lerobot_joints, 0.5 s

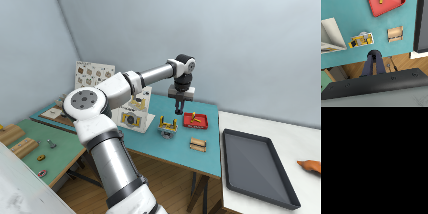R joints -73 111 85 96 69 93 -35, 714 190 1092, 0 0 -100, 19 -98 0, 10. Torso joints 672. Base. Camera 246 42 1477, 70 38 -61, 48 -88 0
{"j1.pos": -72.7, "j2.pos": 110.9, "j3.pos": 84.6, "j4.pos": 95.7, "j5.pos": 68.8, "j6.pos": 93.0, "j7.pos": -35.5, "grip.pos": 10, "t1.pos": 671.6, "forward.pos": 0.0, "left.pos": 0.0, "turn_left.pos": 0.0}

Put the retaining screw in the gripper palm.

{"j1.pos": -71.3, "j2.pos": 106.9, "j3.pos": 89.7, "j4.pos": 87.4, "j5.pos": 73.3, "j6.pos": 91.4, "j7.pos": -30.4, "grip.pos": 0, "t1.pos": 671.4, "forward.pos": 0.1, "left.pos": 0.1, "turn_left.pos": 0.0}
